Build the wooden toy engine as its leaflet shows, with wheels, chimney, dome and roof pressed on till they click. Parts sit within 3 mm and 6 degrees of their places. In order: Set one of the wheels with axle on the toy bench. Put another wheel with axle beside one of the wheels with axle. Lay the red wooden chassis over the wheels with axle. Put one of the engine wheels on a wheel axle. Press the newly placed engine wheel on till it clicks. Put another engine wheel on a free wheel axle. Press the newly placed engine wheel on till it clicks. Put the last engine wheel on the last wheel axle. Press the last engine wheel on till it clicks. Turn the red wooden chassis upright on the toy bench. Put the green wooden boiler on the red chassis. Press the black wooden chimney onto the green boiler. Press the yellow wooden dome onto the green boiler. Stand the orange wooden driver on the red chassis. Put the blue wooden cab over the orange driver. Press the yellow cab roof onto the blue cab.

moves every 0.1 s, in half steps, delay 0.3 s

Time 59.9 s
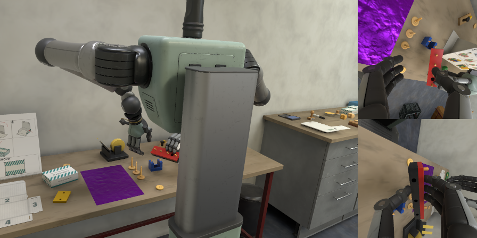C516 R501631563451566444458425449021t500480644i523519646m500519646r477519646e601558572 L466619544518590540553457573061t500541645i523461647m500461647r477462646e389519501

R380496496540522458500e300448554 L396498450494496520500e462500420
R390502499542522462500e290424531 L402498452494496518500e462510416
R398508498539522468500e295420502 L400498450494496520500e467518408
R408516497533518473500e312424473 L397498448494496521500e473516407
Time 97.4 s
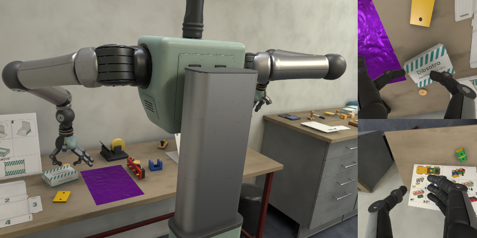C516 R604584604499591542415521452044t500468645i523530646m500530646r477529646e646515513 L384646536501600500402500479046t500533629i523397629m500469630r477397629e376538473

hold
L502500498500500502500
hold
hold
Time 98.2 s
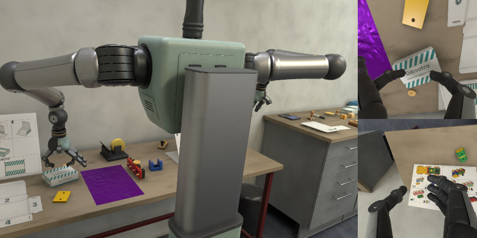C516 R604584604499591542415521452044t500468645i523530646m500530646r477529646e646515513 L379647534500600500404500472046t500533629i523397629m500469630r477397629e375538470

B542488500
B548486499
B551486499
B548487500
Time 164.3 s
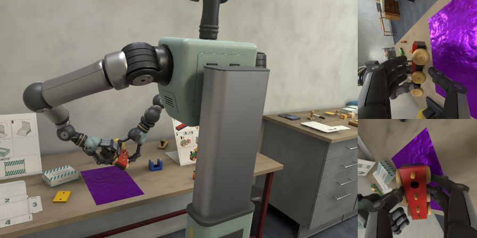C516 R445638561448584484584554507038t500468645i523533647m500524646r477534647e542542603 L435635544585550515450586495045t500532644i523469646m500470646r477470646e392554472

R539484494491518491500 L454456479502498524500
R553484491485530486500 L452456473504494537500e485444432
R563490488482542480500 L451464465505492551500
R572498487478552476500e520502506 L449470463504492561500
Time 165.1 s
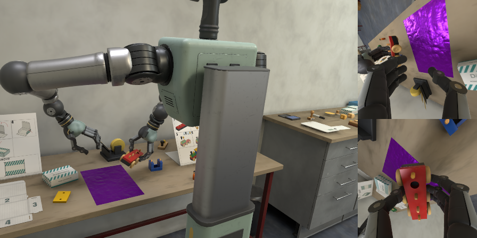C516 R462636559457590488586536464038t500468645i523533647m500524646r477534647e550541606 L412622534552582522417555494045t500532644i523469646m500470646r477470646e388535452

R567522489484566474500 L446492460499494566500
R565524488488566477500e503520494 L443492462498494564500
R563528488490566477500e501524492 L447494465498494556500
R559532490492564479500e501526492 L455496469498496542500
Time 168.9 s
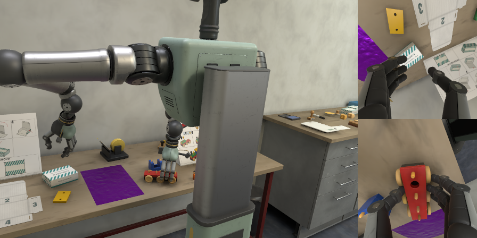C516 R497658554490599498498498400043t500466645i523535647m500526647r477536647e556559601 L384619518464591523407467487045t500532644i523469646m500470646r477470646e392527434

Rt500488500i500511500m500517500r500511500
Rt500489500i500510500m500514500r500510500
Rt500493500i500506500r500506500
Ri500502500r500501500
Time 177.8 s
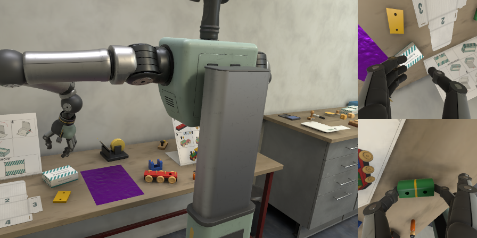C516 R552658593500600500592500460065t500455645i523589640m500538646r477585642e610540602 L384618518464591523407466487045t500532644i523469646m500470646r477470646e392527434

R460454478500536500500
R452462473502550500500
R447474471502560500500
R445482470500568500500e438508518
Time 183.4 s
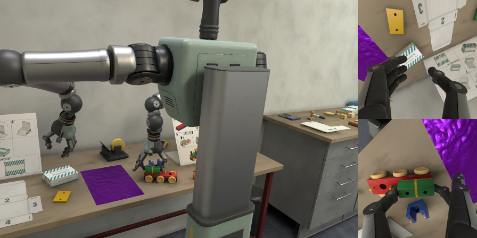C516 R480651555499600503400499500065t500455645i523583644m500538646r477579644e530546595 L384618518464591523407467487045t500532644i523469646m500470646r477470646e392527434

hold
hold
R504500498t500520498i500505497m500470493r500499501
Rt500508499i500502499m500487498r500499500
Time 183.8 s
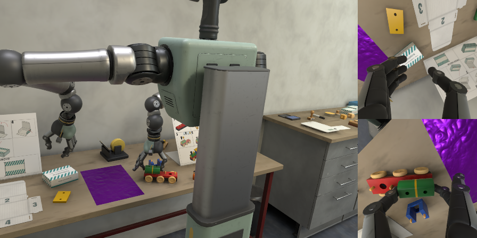C516 R480651555499600502400499500065t500455645i523583644m500539647r477579644e530546595 L384619518464591523407467487045t500532644i523469646m500470646r477470646e392527434

Rt500499500i500499500m500500501r500500499
Ri500499501m500501500r500501500
Rr500501500
Rt500499500
Rt500498500i500503498m500502500r500504498
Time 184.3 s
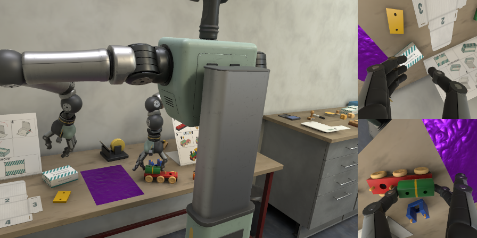C516 R480651555499600503400499500068t500454645i523584643m500540647r477578645e530546595 L384619518464591523407467487045t500532644i523469646m500470646r477470646e392527434

Rt500494500i500507496m500508500r500509495
Rt500492500i500511493m500510500r500515491
Rt500495500i500513490m500507500r500516490
Rt500499500i500510492r500513491
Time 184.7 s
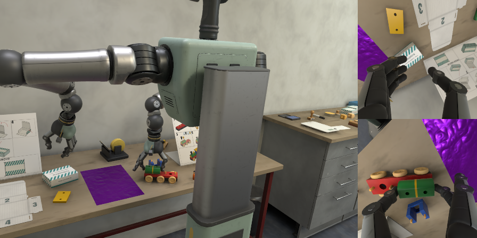C516 R480651555499600503400499500071t500453645i523584643m500541647r477580644e530546595 L384619518464591523407467487045t500532644i523469646m500470646r477470646e392527434

Rt500501500i500507494r500509494
Ri500507495r500505496
Ri500506495
Rr500501499
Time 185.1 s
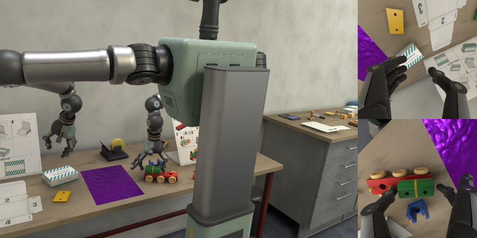C516 R480651555499600503400499500085t500447645i523594636m500550647r477597634e530546595 L384619518464591523407467487045t500532644i523469646m500470646r477470646e392527434

Ri500503497
hold
R502498498
R502494498r500502498
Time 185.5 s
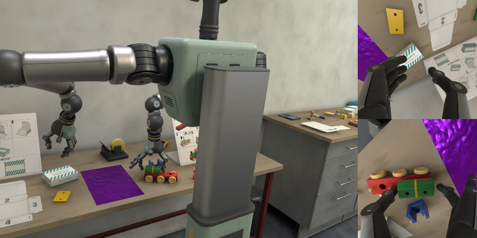C516 R480651555499600503400499500084t500448645i523601631m500550647r477602630e530546595 L384619518464591523407467487045t500532644i523469646m500470646r477470646e392527434

R502488498
R502474500500498500500
R502460504t500501500
R503448510500492500500t500505500m500496500r500502498e499460510
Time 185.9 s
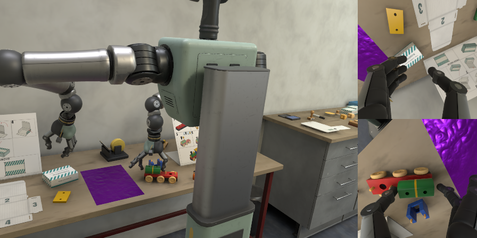C516 R480650555499600503400499500084t500448645i523602629m500550647r477601631e530546595 L384619518464591523407467487045t500532644i523469646m500470646r477470646e392527434

R504440517502480500500t500508500m500493500e495430514
R505440527502464498500t500511500m500490500e495424512
R505440533502450498500t500509500m500489500r500502498e505430513
R504444537504440498500t500507500m500488500
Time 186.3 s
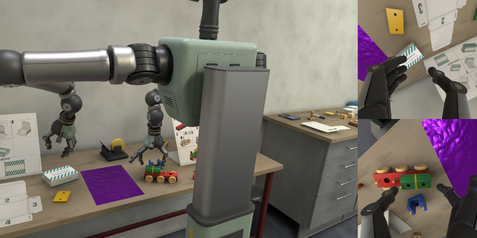C516 R480642556499600503400499497083t500449645i523602629m500549647r477601631e531540597 L384618518464591523407467487045t500532644i523469646m500470646r477470646e392526434

R506450539504434496500t500505500m500488500
R506452541504432496500t500507500m500494500
R506454539504432496500t500509500m500495500
R506454541504430496500t500502500m500496499
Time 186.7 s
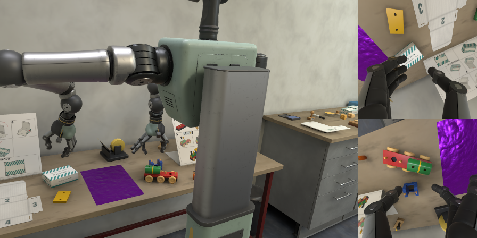C516 R480630563498600505407500462060t500459645i523602629m500537647r477600631e532525600 L384619518464591523407467487045t500532644i523469646m500470646r477470646e392527434

R506456541506430497500t500511498i500497503m500480495r500501499e521446506
R506456543508430499500t500502500i500501500m500498500r500503498
R506458543510432499500t500504500e527464507
R508460543512432499500
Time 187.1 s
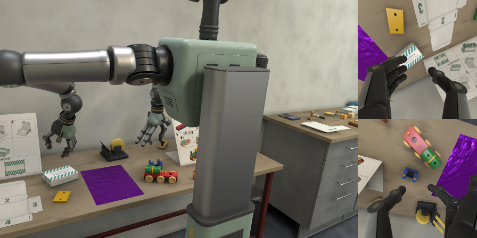C516 R481619572498600507439505421046t500466645i523602629m500529647r477600631e536514602 L384619518464591523407467487045t500532644i523469646m500470646r477470646e392527434

R508458545514432499500
R506460545514432497500
R508462545517432496500t500501500
R508462545517434496500
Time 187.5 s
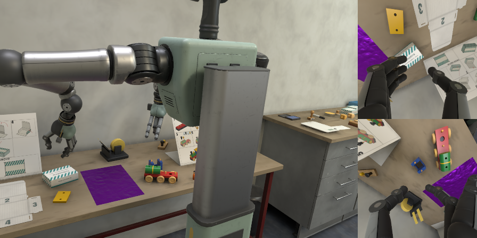C516 R482610582493599513488512401038t500470645i523602630m500526647r477602630e542504604 L384619518464591523407467487045t500532644i523469646m500470646r477470646e392526434

R507462547519432494500e529460495
R507464549519432492500e525460492
R507464549519434490500
R507466551518434486500
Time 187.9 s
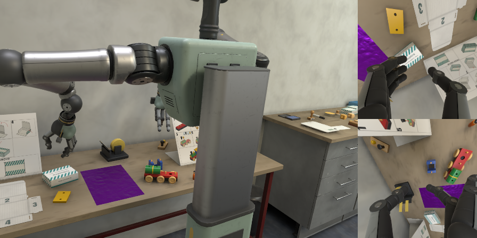C516 R482602592487597520538523410038t500471645i523601630m500527647r477602629e550496604 L384619518464591523407467487045t500532644i523469646m500470646r477470646e392526434

R507470549514436483500
R507480533509458487500
R503490514505482494500
R502498500
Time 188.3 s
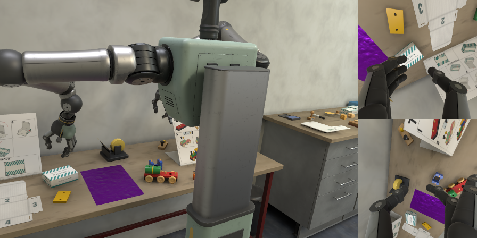C516 R483594603484595526578529445038t500471645i523601630m500527647r477603629e555487602 L384618518464591523407467487045t500532644i523469646m500470646r477470646e392526434

hold
hold
hold
R506488523501474490500
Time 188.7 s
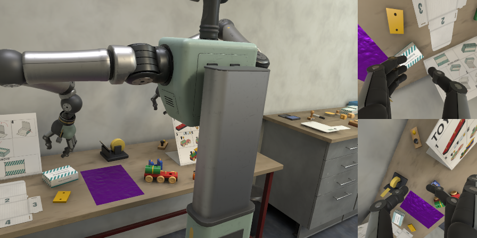C516 R484592608484595527589525462038t500471645i523601630m500527647r477603629e557485602 L384619518464591523407467487045t500532644i523469646m500470646r477470646e392526434

R505478547504446480500
R506476557502436476500e495478487
R506480559501438474500e487482489
R505484567500446478500e490506501
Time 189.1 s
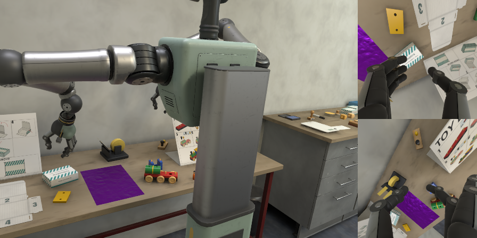C516 R484590611486596526595521475038t500471645i523601630m500527647r477603629e557485602 L384619518464591523407467487045t500532644i523469646m500470646r477470646e392526434

R508494577500456484500e495532514
R511514588499472490500e494546520
R511530596499484494500e488560523
R511554590e484568522
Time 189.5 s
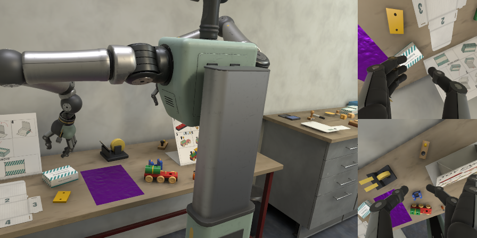C516 R485587625492597522598504518038t500471645i523601630m500527647r477603629e556482600 L384619518464591523407467487045t500532644i523469646m500470646r477470646e392526434

R510576577e482578520
R508594561e480590518
R506604545e475588512
R505610533e470578503
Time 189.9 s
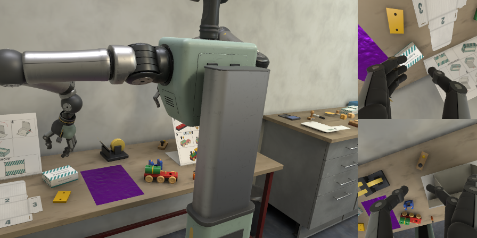C516 R486596645495598519596500528038t500471645i523601630m500527647r477603629e555494605 L384618518464591523407467487045t500532644i523469646m500470646r477470646e392526434

R504606522
R505594513
R503578506e485570492
R504562502e489562493
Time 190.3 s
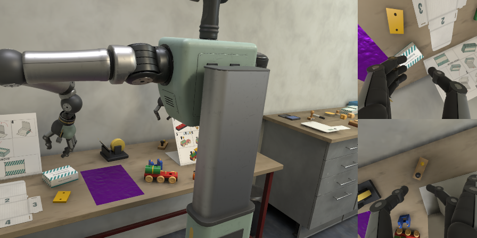C516 R487619655495598519596500528038t500471645i523601630m500527647r477603629e549512607 L384619518464591523407467487045t500532644i523469646m500470646r477470646e392526434

R504552500
R502542500
R502534498
R502522498
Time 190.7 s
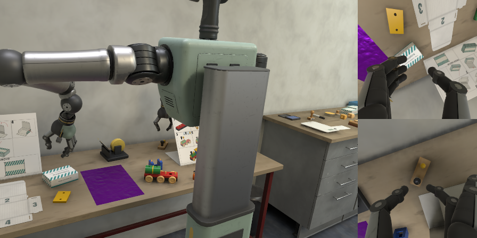C516 R487636657495598520596500528038t500471645i523601630m500527647r477603629e546526606 L384618518464591523407467487045t500532644i523469646m500470646r477470646e392526434

R502514498
hold
hold
hold
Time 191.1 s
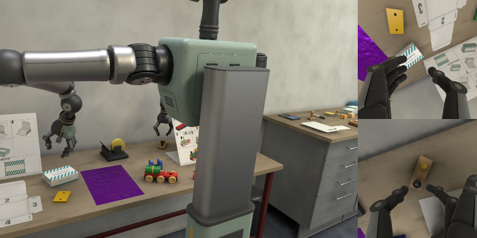C516 R487643657495598520596500528038t500471645i523601630m500527647r477603629e543532605 L384619518464591523407467487045t500532644i523469646m500470646r477470646e392526434

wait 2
R504504498
R504510496
R505520494
R505530494t500501500m500498500
R505538494t500504500m500496500
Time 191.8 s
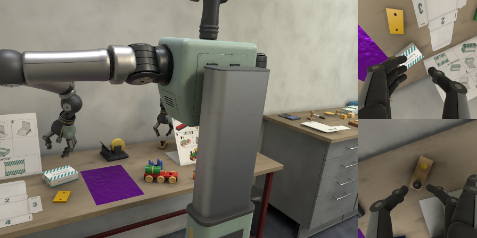C516 R487643657494598520596500528038t500471645i523601630m500527647r477603629e543533605 L384619518464591523407467487045t500532644i523469646m500470646r477470646e392526434

R502540496t500503500i500501499m500495499r500499501
R502536496t500501500m500499500r500501500
R504526498m500499500e491536485
R502514498t500503500i500501499m500495499r500498501e495526489
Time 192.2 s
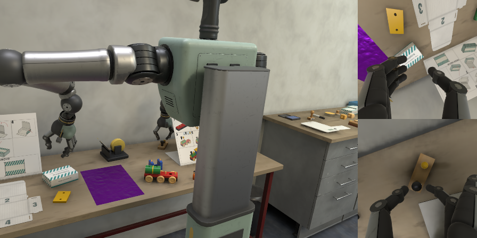C516 R488650657495598520596500528035t500472645i523601630m500525647r477603629e541538603 L384619518464591523407467487045t500532644i523469646m500470646r477470646e392526434

R504508498t500501500i500502498m500499500r500499500e493514491
Rt500501500m500498500r500501499e493506491
Ri500503497m500502501r500502498
hold
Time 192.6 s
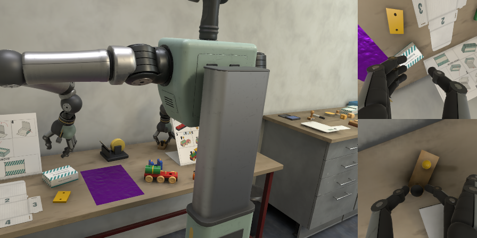C516 R487656656495598520596500528030t500474645i523600631m500522646r477602630e540545601 L384619518464591523407467487045t500532644i523469646m500470646r477470646e392527434

Rt500501500m500499500r500504497
Rt500504500m500495500
Ri500503498
Rt500504500m500495500
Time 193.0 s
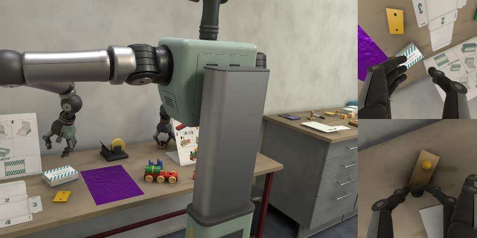C516 R487657657494598520596500528029t500475645i523600631m500522647r477598633e539545601 L384619518464591523407467487045t500532644i523469646m500470646r477470646e392527434

Rt500504500m500495500
Rt500504500m500495500
Rt500504501m500495500
Rt500501500m500497499
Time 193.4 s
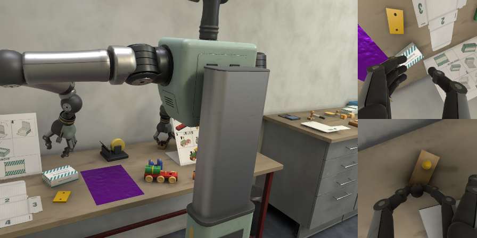C516 R487657657494598520596500528020t500479645i523602630m500517647r477602629e539545601 L384619518464591523407467487045t500532644i523469646m500470646r477470646e392527434

Rt500504498i500496503m500492496r500496503
Rt500505497i500494505m500490495r500494505
Ri500494505r500494505
Rt500506498i500494505m500492498r500494505
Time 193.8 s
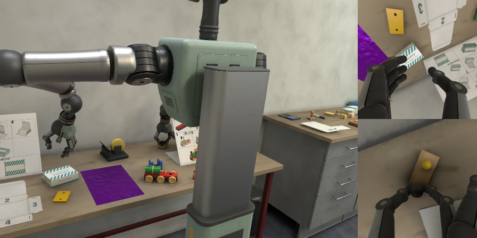C516 R487657657494598520596500528016t500481645i523602629m500514647r477602629e539545601 L384619518464591523407467487045t500532644i523469646m500470646r477470646e392527434

Ri500494505m500493498r500494505
Ri500493505r500493505
Ri500493504r500493504
Ri500493504r500495503
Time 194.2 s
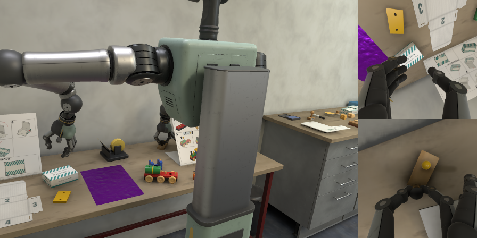C516 R487657657494598520596500528012t500482644i523595635m500512646r477595635e539545601 L384619518464591523407467487045t500532644i523469646m500470646r477470646e392527434

Ri500493504r500494503
R504498496i500493504r500493504
R504496496
R504496498500500502500i500496502r500495502
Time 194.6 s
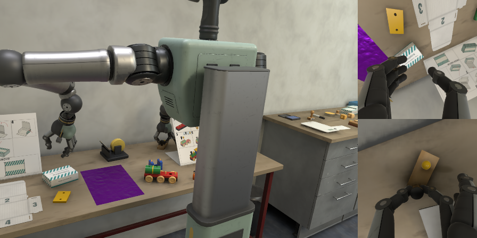C516 R487657657494598520596500528012t500482644i523587641m500512646r477588640e539545601 L384619518464591523407467487045t500532644i523469646m500470646r477470646e392527434

hold
Ri500498501r500497501
hold
R502494498
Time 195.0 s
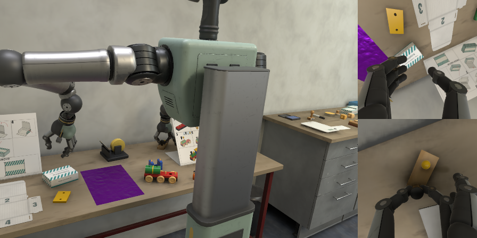C516 R488657657494598520596500528012t500482644i523580644m500512646r477580644e540544601 L384619518464591523407467487045t500532644i523469646m500470646r477470646e392527434

R502490498
R500476498
R494454495
R485432490500496500500
R474416483498490498500
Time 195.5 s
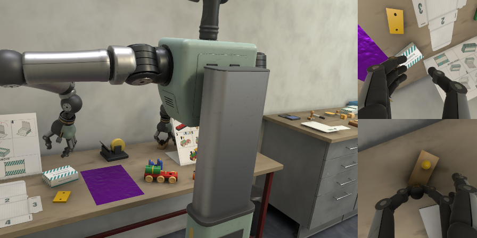C516 R487656656494598520596500528012t500482644i523579645m500512646r477578645e540544601 L384619518464591523407467487045t500532644i523469646m500470646r477470646e392527434

R467404473498482498500
R462404458498474498500
R459406444498468498500
R463416428496464500500
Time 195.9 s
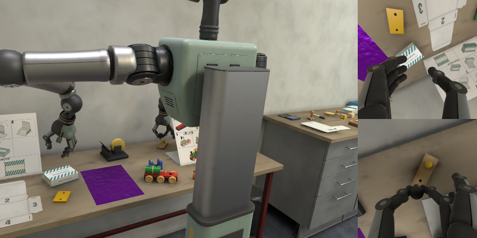C516 R483642655494598520595500532012t500482644i523579645m500512646r477578645e542534604 L384618518464591523407466487045t500532644i523469646m500470646r477470646e392527434

R466426414498462500500
R471438405500464500500
R474450397500464502500
R477462391502462504500
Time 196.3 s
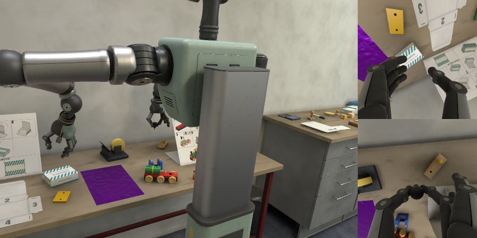C516 R474622643490598517585500553012t500482644i523579645m500512646r477578645e544518606 L384619518464591523407467487045t500532644i523469646m500470646r477470646e392527434

R481472388502462504500
R487482384502462504500
R492492383500462502500
R496502381498464500500
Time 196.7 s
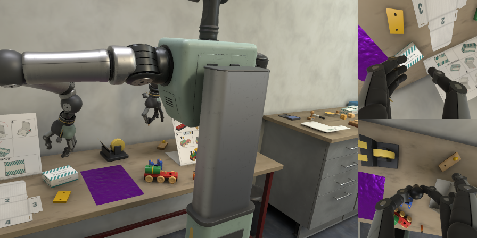C516 R468611620484598515567499575012t500482644i523579645m500512646r477578645e546508606 L384619518464591523407467487045t500532644i523469646m500470646r477470646e392527434

R500512381498464498500
R506524384496462498500
R511534391496462498500
R520548396498462498500
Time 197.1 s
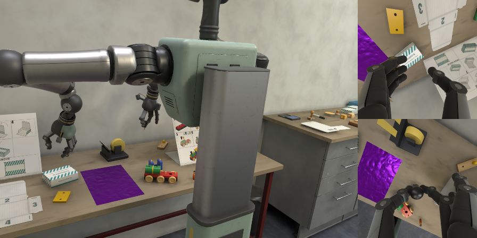C516 R465609594479597510543500590012t500482644i523579645m500512646r477578645e544505604 L384618518464591523407467487045t500532644i523469646m500470646r477470646e392527434

R527556410500466498500
R532560425500472500500
R532560443500480502500
R530554463498486502500
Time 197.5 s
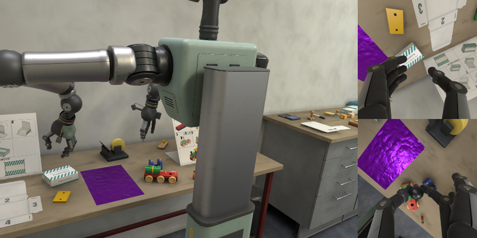C516 R467617570480598503515500599012t500482644i523579645m500512646r477578645e536510602 L384619518464591523407467487045t500532644i523469646m500470646r477470646e392527434

R526544478
R523534488500498500500
R517526492
R511514495
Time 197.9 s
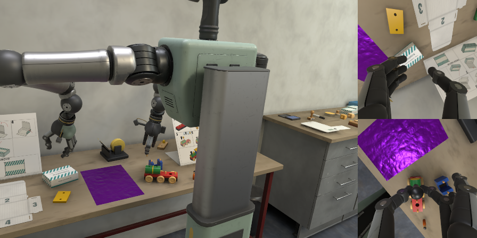C516 R473630556479598499498500600012t500482644i523579645m500512646r477578645e532519601 L384619518464591523407467487045t500532644i523469646m500470646r477470646e392527434

R508508499
hold
hold
hold
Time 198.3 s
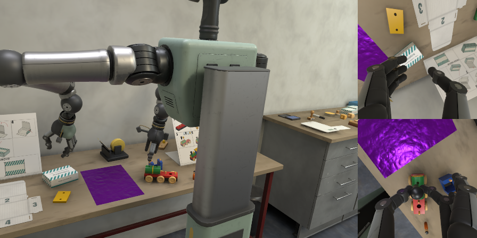C516 R477636555479598499497500600012t500482644i523579645m500512646r477578645e532523601 L384619518464591523407467487045t500532644i523469646m500470646r477470646e392527434

hold
hold
R502498498
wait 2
R502498500502500500500
R500500500506500501500
R498502500508500499500
